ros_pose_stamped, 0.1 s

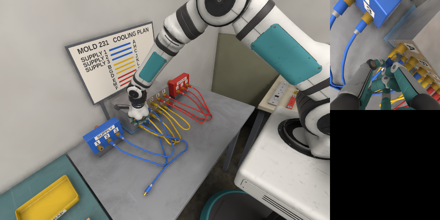R 678 157 126, 29 -3 -96, -15 -99 -1, 14, tips 0 -11 148, -14 4 119, 12 13 150, -5 16 149, 20 7 91. Base. Camera 140 459 678, 57 -53 -63, -73 -68 -9
pose: {position: {x: 0.6781, y: 0.1567, z: 0.1258}, orientation: {x: 0.986, y: -0.074, z: 0.147, w: 0.006}}
gripper: {position: 0.0136}
thumb: {thumb_x: 0.0000, thumb_y: -0.0105, thumb_z: 0.1475}
index: {index_x: -0.0144, index_y: 0.0043, index_z: 0.1188}
middle: {middle_x: 0.0116, middle_y: 0.0134, middle_z: 0.1498}
ring: {ring_x: -0.0048, ring_y: 0.0155, ring_z: 0.1489}
little: {little_x: 0.0201, little_y: 0.0074, little_z: 0.0906}
base: {forward: 0.0000, left: 0.0000, turn_left: 0.000}

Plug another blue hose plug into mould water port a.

pose: {position: {x: 0.6857, y: 0.1581, z: 0.1250}, orientation: {x: 0.986, y: -0.095, z: 0.134, w: 0.007}}
gripper: {position: 0.0002}
thumb: {thumb_x: 0.0000, thumb_y: 0.0109, thumb_z: 0.1326}
index: {index_x: -0.0163, index_y: 0.0056, index_z: 0.1164}
middle: {middle_x: -0.0009, middle_y: -0.0022, middle_z: 0.1393}
ring: {ring_x: 0.0019, ring_y: -0.0028, ring_z: 0.1386}
little: {little_x: 0.0203, little_y: 0.0066, little_z: 0.0926}
base: {forward: 0.0001, left: 0.0000, turn_left: 0.000}
